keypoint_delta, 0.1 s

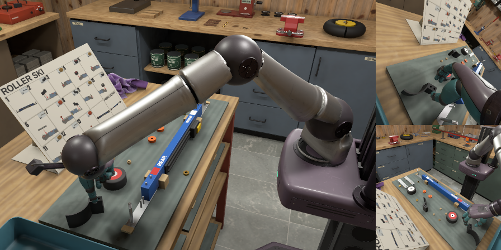R -233 589 582, 0 100 0, -19 0 98, 33, tips 15 23 124, 24 71 125, 6 71 125, -10 40 66, -21 39 60. Base. Camera 676, 0 55 83, 100 -1 0

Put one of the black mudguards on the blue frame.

R500502500t500500500i500499501m500500500r500501501l500500500
